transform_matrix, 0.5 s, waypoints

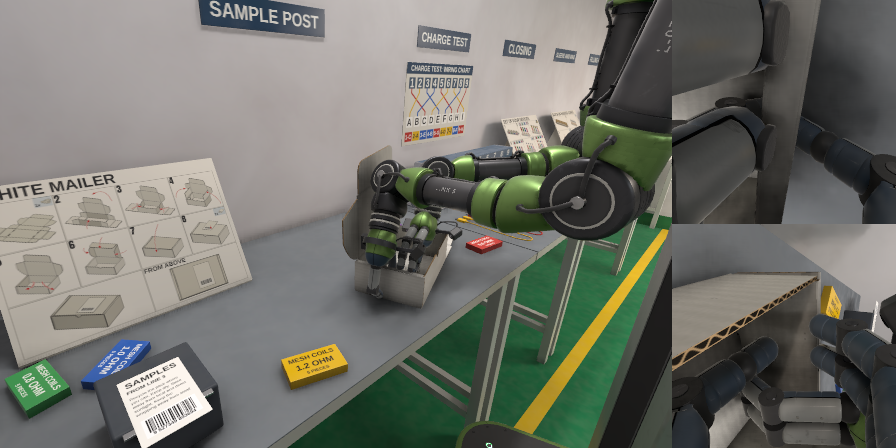R 385 70 65, 1 87 -50, 0 50 87, 21, tips 0 -13 145, 12 25 150, -12 25 150. L 435 99 14, 1 -11 -99, -1 99 -11, 3, tips 0 9 140, 12 -11 142, -12 -12 142. Base. Camera 223 740 432, 41 -83 -37, -89 -45 0
right matrix: -1.000 -0.003 0.010 0.385 0.008 0.500 0.866 0.070 -0.007 0.866 -0.500 0.065; gripper: 0.021; thumb: 0.000 -0.013 0.145; index: 0.012 0.025 0.150; middle: -0.012 0.025 0.150
left matrix: -1.000 -0.007 0.009 0.435 -0.008 0.994 -0.112 0.099 -0.008 -0.112 -0.994 0.014; gripper: 0.003; thumb: 0.000 0.009 0.140; index: 0.012 -0.011 0.142; middle: -0.012 -0.012 0.142
base: 0.000 0.000 0.000

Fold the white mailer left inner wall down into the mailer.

right matrix: -1.000 0.010 0.006 0.385 0.011 0.533 0.846 0.071 0.005 0.846 -0.534 0.058; gripper: 0.007; thumb: 0.000 -0.023 0.145; index: 0.012 0.000 0.138; middle: -0.012 0.000 0.138
left matrix: -1.000 -0.008 0.002 0.432 -0.008 0.993 -0.117 0.099 -0.001 -0.117 -0.993 0.005; gripper: 0.000; thumb: 0.000 0.006 0.139; index: 0.012 -0.008 0.142; middle: -0.012 -0.008 0.142
